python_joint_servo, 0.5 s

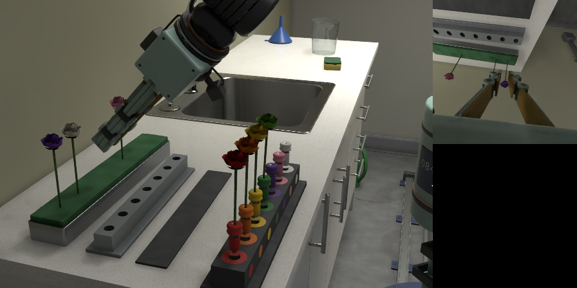R joints -21 44 84 -58 47 102, 1025 150 213, 50 -48 -72, 68 74 -2, 22. Torso joints 148. Base. Camera 1194 1057 562, -35 -86 -38, -93 37 0
arm.servo_j([-0.361, 0.761, 1.461, -1.010, 0.828, 1.782])
arm.gripper.move(0.022)
torso.move(0.148)
base.move(0.000, 0.000, 0.000)

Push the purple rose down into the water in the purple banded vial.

arm.servo_j([-0.294, 0.863, 1.393, -1.084, 0.751, 1.809])
